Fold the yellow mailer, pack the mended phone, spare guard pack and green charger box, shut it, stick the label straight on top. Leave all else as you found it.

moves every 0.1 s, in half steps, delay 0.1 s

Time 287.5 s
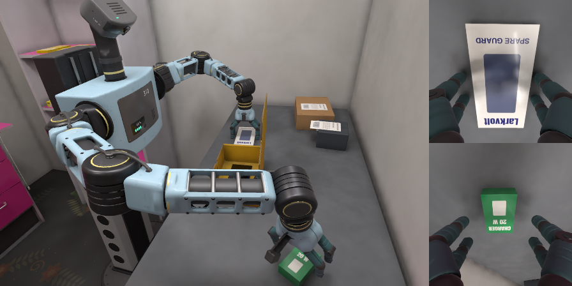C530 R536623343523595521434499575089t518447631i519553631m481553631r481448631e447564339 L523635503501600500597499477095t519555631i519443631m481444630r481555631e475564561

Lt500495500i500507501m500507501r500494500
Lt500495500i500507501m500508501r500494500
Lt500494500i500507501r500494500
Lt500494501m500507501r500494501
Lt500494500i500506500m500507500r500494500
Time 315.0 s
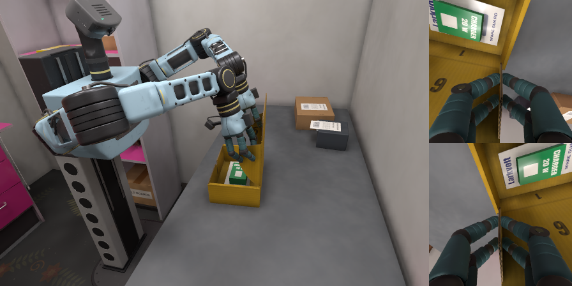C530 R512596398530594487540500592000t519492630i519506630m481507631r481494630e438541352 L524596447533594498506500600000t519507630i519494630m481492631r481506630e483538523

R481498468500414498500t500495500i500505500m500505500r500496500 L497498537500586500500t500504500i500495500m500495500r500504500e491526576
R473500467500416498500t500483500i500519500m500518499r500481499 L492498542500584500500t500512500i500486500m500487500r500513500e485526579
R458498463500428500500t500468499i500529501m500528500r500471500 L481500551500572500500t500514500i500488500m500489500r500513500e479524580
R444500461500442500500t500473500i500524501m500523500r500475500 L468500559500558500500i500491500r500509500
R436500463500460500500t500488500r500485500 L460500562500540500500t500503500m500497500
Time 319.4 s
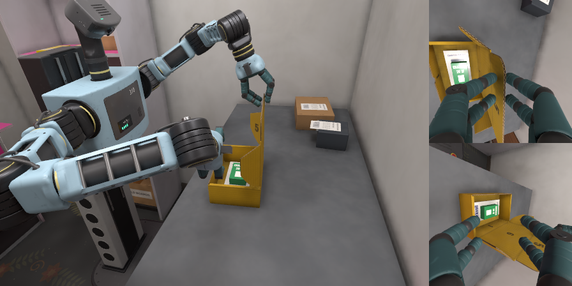C530 R490582383511560579508420560058t519463631i519537631m481537631r481463631e409559330 L529567434537592492590462480007t519512631i519489631m481487631r481514631e481531509

Lt500495500i500505500m500504500r500496500
Lt500500499i500501500m500504500
L496500503t500501500i500499500m500504501r500496501
L485502506496500488500m500504500
L469504510494500473500t500499500i500502499m500501500r500500499e490484542
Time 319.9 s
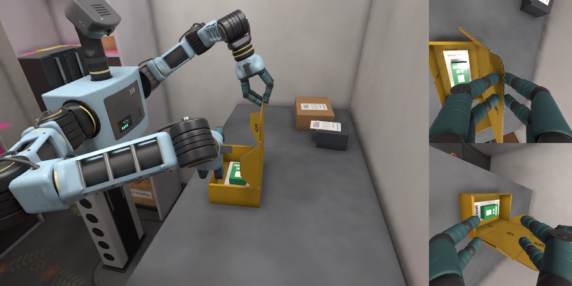C530 R490582383511560579508420560058t519463631i519537631m481537631r481463631e409559330 L529567434538592492590461480003t519510631i519491631m481492631r481510631e481531510

L452506515490500461500t500487494i500519491m500516491r500483491e484478557
L444510516490500457500t500476486i500535477m500532478r500467477e482478555
L443516514490500461500t500469477i500542463m500541463r500458463
L449520513491502467500t500470479i500540464m500539465r500459464
L455528512492502475500i500539465
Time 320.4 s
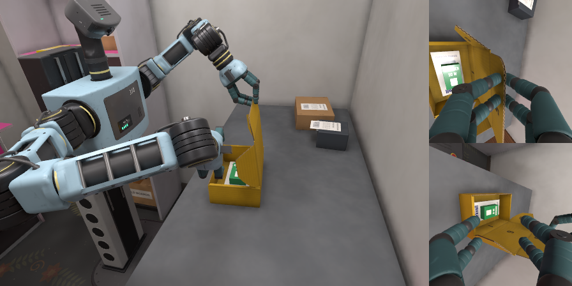C530 R490582383511560579508420560058t519463631i519537631m481537631r481463631e409559330 L519569436562578487576437483000t519508630i519495630m481495629r481508630e477527520

L459536510495500480500m500538467
L465550509496500484500i500538466
L475560508498500488500
L488556504499500494500i500539465m500538466r500460465
Lt500473481i500540463m500539464r500461467
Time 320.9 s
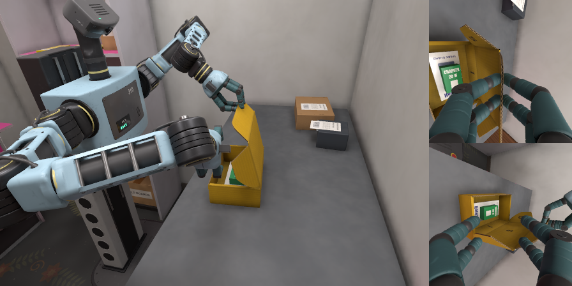C530 R490581383511560579508420560058t519463631i519537631m481537631r481463631e409559330 L511576438573567484565426485000t519506629i519494630m481494630r481506629e477528522

Li500542460m500541461r500463469
Lt500475484r500464471
hold
hold
L502524502t500480488i500537471m500536471r500470478
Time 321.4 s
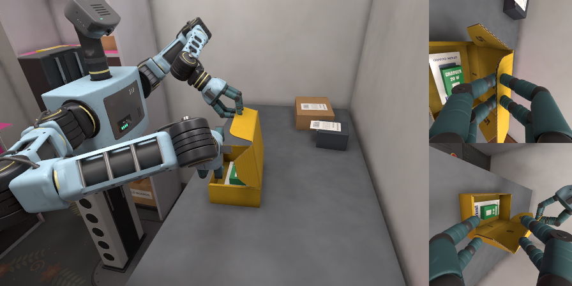C530 R490582383511560579508420560058t519463631i519537631m481537631r481463631e409559330 L511578438573566484564425486000t519505628i519493631m481493631r481505628e478528522

L504542501t500492496i500516491m500516491r500487493
L508558499t500501500i500499500m500499500r500501500e512516488
L516564498t500503500i500498499m500498499r500503500
L526564496t500504501i500498499m500498499r500505501
L530556496t500517502i500486497m500486497r500517502
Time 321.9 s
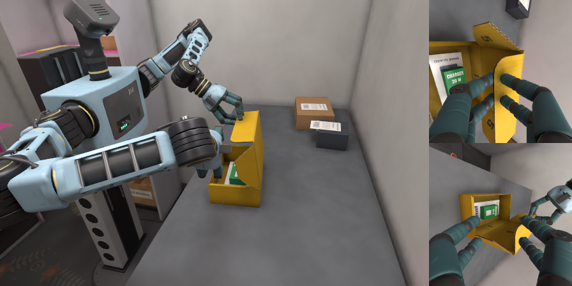C530 R490582383511560579508420560058t519463631i519537631m481537631r481463631e409559330 L512586438574565484564424486008t519510628i519486633m481486633r481510628e480531520

L522540497t500531501i500474496m500474496r500531501
L506520501501500506500t500534500i500476498m500476498r500534500
L479482507508500527500i500486500m500486500r500529499
L454446515513498551500t500504500i500496500m500497500r500519498
L444428518514498569500t500499502i500500501m500500501r500507500
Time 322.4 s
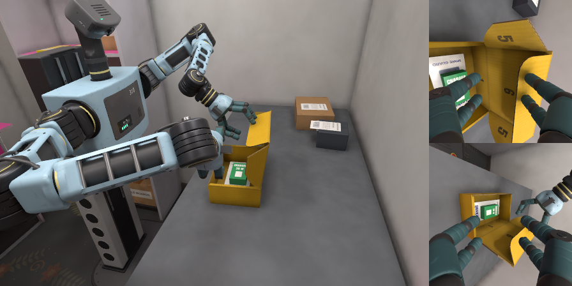C530 R490582383511560579508420560058t519463631i519537631m481537631r481463631e409559330 L513591438568572485570431484068t519546629i519462631m481462630r481547629e480532520

L445430522511494575500t500490501i500510499m500510499r500485501
L460446530496482573500r500481502
L476462542481468565500t500493500m500508499r500483501e502516540
L491478552472456561500t500498501i500495501m500495501r500496501e500526559
L502490560470448557500t500499501
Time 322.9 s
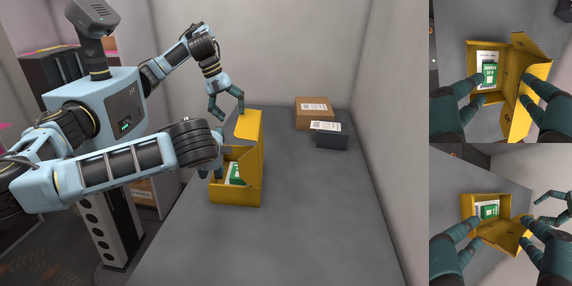C530 R490582383511560579508420560058t519463631i519537631m481537631r481463631e409559330 L503579444526596489596473495050t519537631i519471630m481471630r481535631e479533528

L506496560471446555500m500493501
L510500559471446555500
L510502559471448555500r500501500
L510502559471448555500
L510502559471448555500e479542566
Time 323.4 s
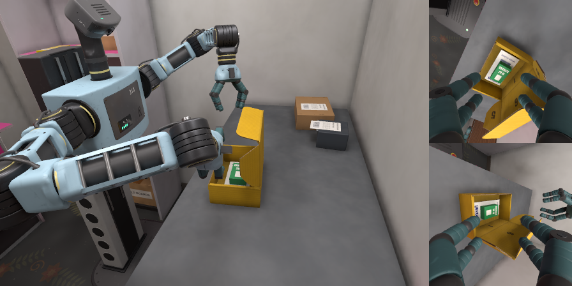C530 R490582383511560579508420560058t519463631i519537631m481537631r481463631e409559330 L504579454497596473594511532057t519537631i519464631m481464631r481537631e478540540

L510502557471448553500
L512502555471448553500
R500500502 L517504548471448553500
R517500506500498500500 L523506535473452548500
R536498511 L531508518476456544500
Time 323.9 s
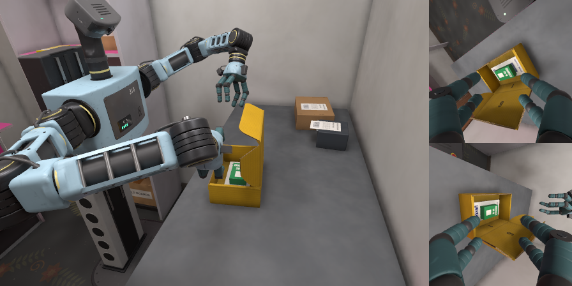C530 R490582383511560579508420560058t519463631i519537631m481537631r481463631e409559330 L507579466476580445559557557057t519537631i519464631m481463631r481537631e472552555

R551498515500498500500 L540508496481464537500
R555500516500498500500 L549510477484470531500
R555500516500498500500 L557510462486474526500e528506468
R553500515 L556512456487476522500e531504461
R536498511e539490521 L542508468490482516500
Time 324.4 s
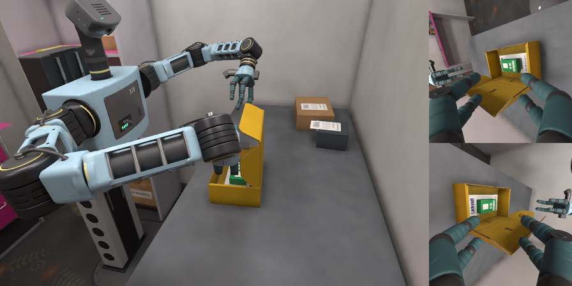C530 R501582386509560579507420560058t519463631i519537631m481537631r481463631e422558335 L517581463473564428527577558057t519537631i519464631m481463631r481537631e475555552

R517498506500500498500
hold
hold
hold
hold
